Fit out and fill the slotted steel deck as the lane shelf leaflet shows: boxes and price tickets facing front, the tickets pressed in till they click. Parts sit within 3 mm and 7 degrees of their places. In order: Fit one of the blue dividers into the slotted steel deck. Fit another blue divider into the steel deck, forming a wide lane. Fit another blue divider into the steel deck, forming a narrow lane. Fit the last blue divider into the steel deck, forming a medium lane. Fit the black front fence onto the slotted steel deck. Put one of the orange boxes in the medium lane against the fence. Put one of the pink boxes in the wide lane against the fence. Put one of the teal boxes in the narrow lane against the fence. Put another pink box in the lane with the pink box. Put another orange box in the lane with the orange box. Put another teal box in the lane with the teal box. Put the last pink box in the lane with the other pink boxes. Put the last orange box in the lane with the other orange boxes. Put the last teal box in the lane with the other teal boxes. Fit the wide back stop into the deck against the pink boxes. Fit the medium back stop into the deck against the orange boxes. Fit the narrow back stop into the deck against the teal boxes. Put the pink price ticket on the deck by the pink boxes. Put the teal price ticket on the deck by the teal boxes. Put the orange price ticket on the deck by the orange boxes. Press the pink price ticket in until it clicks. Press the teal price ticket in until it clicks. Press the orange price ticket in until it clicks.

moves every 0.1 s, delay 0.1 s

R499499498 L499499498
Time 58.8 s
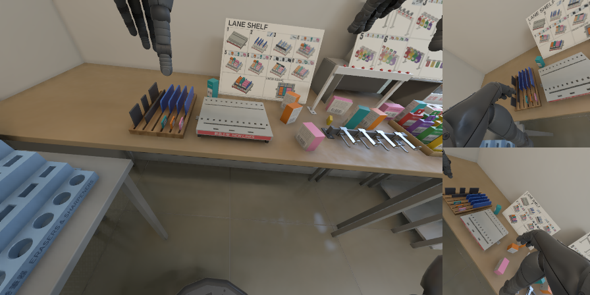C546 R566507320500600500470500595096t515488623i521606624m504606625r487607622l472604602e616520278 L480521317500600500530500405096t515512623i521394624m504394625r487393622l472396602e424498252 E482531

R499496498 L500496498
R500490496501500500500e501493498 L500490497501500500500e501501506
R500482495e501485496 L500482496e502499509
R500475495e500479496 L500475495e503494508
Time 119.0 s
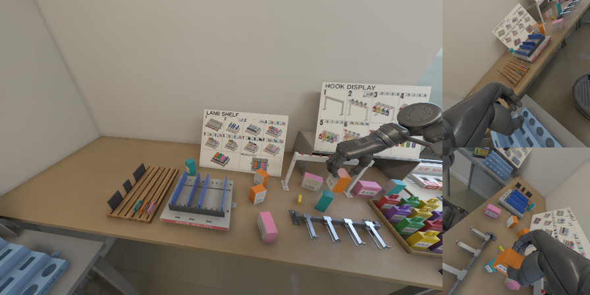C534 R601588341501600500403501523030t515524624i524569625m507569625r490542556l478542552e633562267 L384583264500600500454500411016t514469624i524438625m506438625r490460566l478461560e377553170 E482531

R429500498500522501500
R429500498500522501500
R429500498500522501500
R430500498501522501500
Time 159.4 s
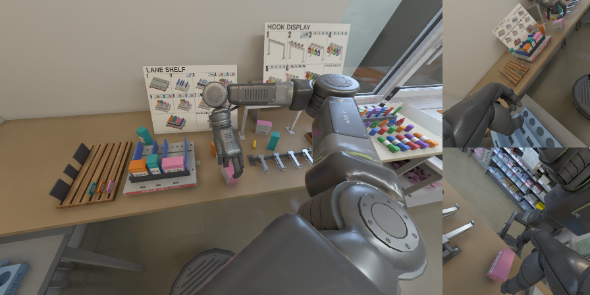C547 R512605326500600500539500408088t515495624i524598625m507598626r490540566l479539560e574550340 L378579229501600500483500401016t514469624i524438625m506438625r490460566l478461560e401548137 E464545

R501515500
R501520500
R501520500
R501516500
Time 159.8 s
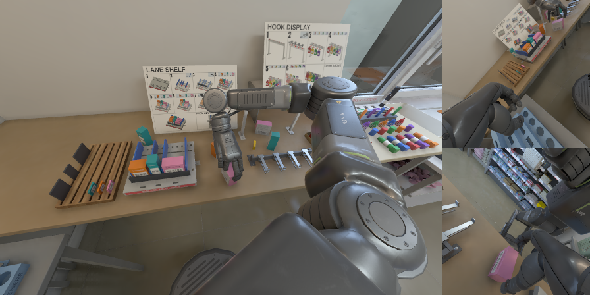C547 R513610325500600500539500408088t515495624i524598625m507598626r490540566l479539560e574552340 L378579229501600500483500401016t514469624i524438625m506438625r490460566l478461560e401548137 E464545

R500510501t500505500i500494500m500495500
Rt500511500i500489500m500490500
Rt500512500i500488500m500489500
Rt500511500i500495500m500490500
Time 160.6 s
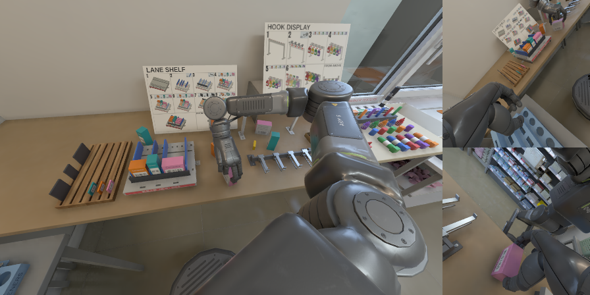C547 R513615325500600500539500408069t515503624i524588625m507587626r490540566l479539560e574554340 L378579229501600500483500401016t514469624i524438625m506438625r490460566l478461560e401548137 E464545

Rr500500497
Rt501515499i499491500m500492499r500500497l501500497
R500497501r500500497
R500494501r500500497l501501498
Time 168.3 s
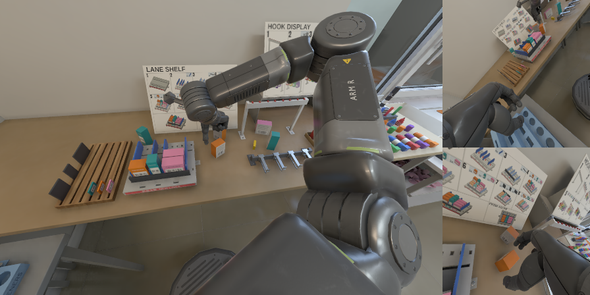C547 R496598353499600500546500589067t515506624i524588625m506588625r490540566l478539560e559523338 L378578228501600500483500401016t514469624i524438625m506438625r490460566l478461560e401548137 E464545

R514510507500525499500
R509510505500516499500
R505507503
R502503501
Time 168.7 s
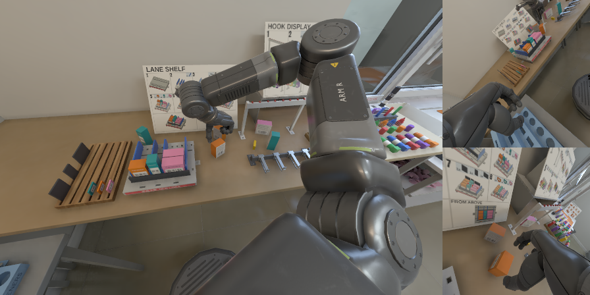C547 R502603356500600500576500565067t515506624i524588625m506588625r490540566l478539560e556527339 L378578228501600500483500401016t514469624i524438625m506438625r490460566l478461560e401548137 E464545

R501500500500500500500
hold
hold
R500506500
R500512500500499501500e498502501
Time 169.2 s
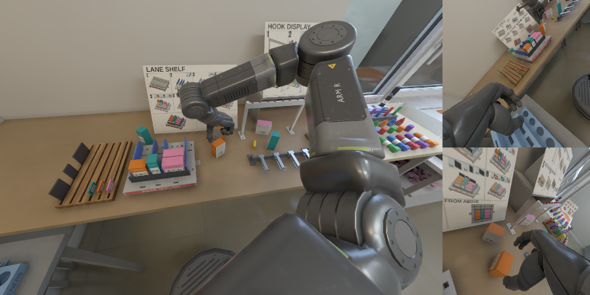C547 R502603356500600500576500565067t515506624i524588625m506588625r490540566l478539560e555527339 L378578228501600500483500401016t514469624i524438625m506438625r490460566l478461560e401548137 E464545

R501519500
R501521500500499500500
R501519500
R501513500t500503500i500497500m500497500
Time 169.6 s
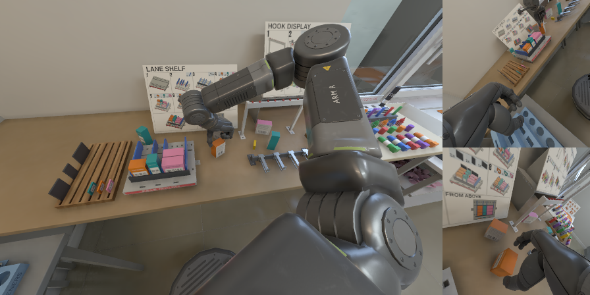C547 R502609356500600500575500566067t515506624i524588625m506588625r490540566l478539560e554529340 L378578228501600500483500401016t514469624i524438625m506438625r490460566l478461560e401548137 E464545

R501507501t500508500i500492500m500492500
Rt500512500i500488500m500488500
Rt500511500i500488500m500488500
Rt500501500i500499500m500499500l500500499
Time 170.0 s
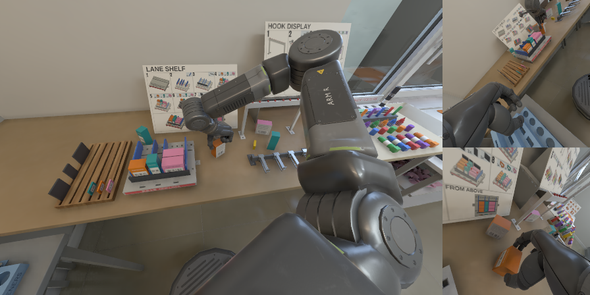C547 R502613356500600500575500566053t515513625i524581625m506581625r490540566l478539560e553531341 L378578228501600500483500401016t514469624i524438625m506438625r490460566l478461560e401548137 E464545

Rt500506499i500499499m500499499r500500498l500500498
Rt501512498i499497499m500497498r500500497l501500497
Rt501514498i499494499m500495498
Rt501514498i499491499m500492499r500500497l501501497
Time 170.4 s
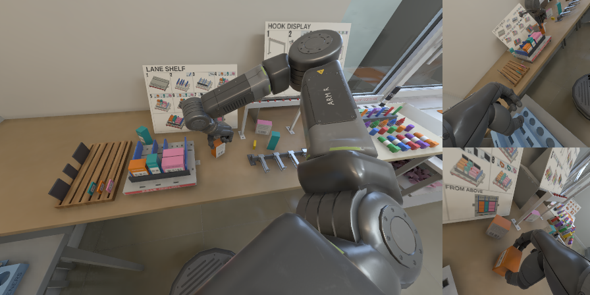C547 R502613356500600500575500566047t515517624i524578625m506578625r490540564l479539558e553531341 L378578228501600500483500401016t514469624i524438625m506438625r490460566l478461560e401548137 E464545

Rr500500497
R501499500l500500498
R501495500r500500497l500500498
R500490500
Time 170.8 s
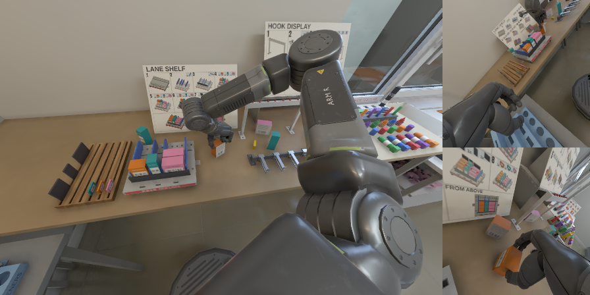C547 R502613356500600500575500566046t515516624i524577625m506577625r490540561l479540555e553531341 L378578228501600500483500401016t514469624i524438625m506438625r490460566l478461560e401548137 E464545

R500481500500499500500r500501497l500501498
R498472500500497500500
R491458497500489500500l500501498e507478491
R482449494500480500500r500501498e505472488
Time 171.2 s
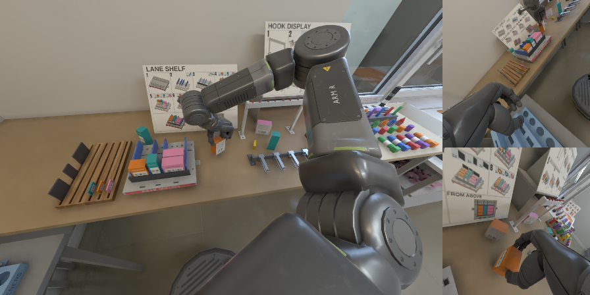C547 R502606356500600500574500567046t515516624i524577625m506577625r490540558l479541553e555528340 L378578228501600500483500401016t514469624i524438625m506438625r490460566l478461560e401548136 E464545

R473450490500471500500
R468460488499465500500
R466471488500462500500r499502499l500501499
R466478489500461500500
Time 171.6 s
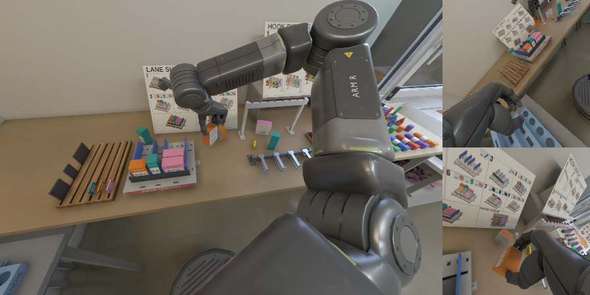C547 R492588352500600500546500589046t515516624i524577625m506577625r490541556l478541552e556519336 L378578228501600500483500401016t514469624i524438625m506438625r490460566l478461560e401548137 E464545

R467484488500461500500e502495497
R467487488500462500500e502497498
R466489488500462501500e502500500
R466491488499462501500e501504502
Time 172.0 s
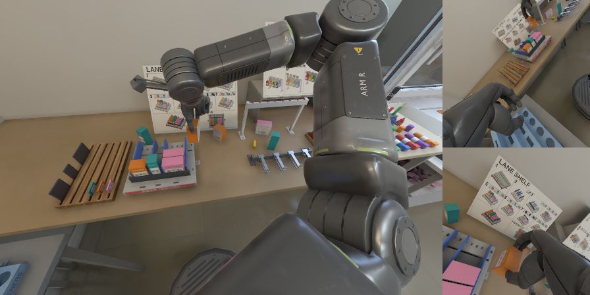C547 R477581347501600500489500599046t515516624i524577625m506577625r490543556l478542551e557517335 L378578228501600500483500401016t514469624i524438625m506438625r490460566l478461560e401548137 E464545

R466493489499461501500e500506503
R466496489500462501500e497509505
R466497489500462501500e495510506
R466497488500462501500e491510506
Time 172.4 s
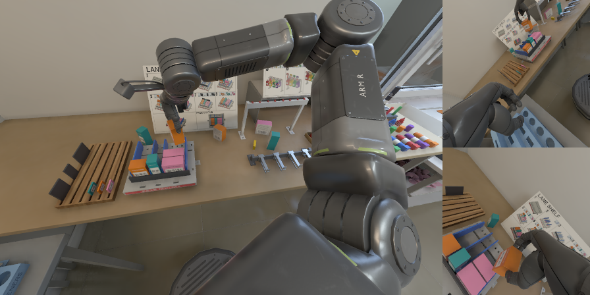C547 R465578342501600500445501584046t515516624i524577625m506577625r490543556l478542551e556519336 L378578228501600500483500401016t514469624i524438625m506438625r490460566l478461560e401548137 E464545

R467499488499462501500e488510506
R466500488499462501500e484514508
R466499489499462501500e480515508
R467500489499462500500
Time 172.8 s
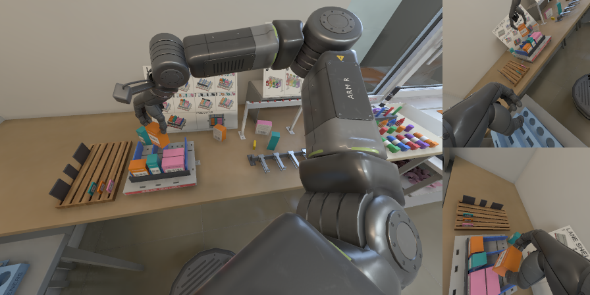C547 R451578337501600500411501545046t515516624i524577625m506577625r490543556l478542551e551523338 L378578228501600500483500401016t514469624i524438625m506438625r490460566l478461560e401548137 E464545

R468500489499463501500
R471501490500467501500
R479500493500475501500
R487500495500484500500
